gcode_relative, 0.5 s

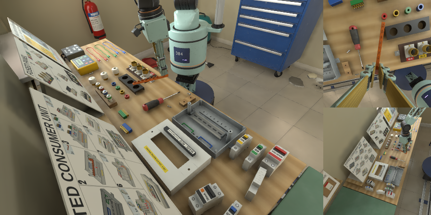R 644 114 110, -8 6 -99, -74 -68 2, 10. Base. Camera 1275 465 534, -63 -39 -67, -44 89 -10

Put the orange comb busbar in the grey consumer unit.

G91 G1 X17.4 Y32.2 Z1.5 A-5.2 B0.4 C-36.1 S0.0
